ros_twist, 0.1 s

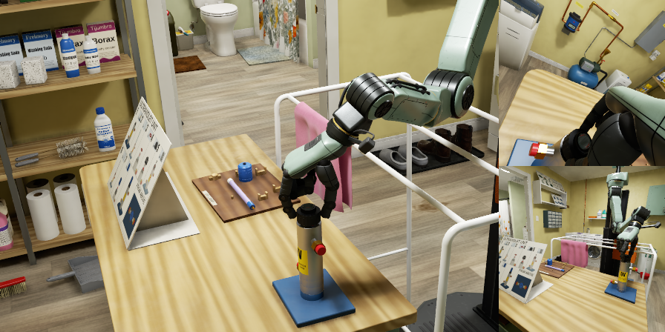R 688 243 219, 0 0 -100, 90 -43 0, 29, tips 20 23 149, 19 89 150, 8 53 77, -13 49 70. Camera 1108 1253 830, -26 -87 -42, -94 32 -8

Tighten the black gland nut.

twist: {linear: {x: 0.002, y: 0.001, z: -0.006}, angular: {x: 0.00, y: 0.02, z: 1.46}}
gripper: {position: 0.031}
thumb: {thumb_x: 0.009, thumb_y: 0.005, thumb_z: 0.000}
index: {index_x: 0.000, index_y: 0.000, index_z: 0.000}
middle: {middle_x: 0.000, middle_y: 0.000, middle_z: 0.000}
ring: {ring_x: 0.000, ring_y: 0.000, ring_z: 0.000}
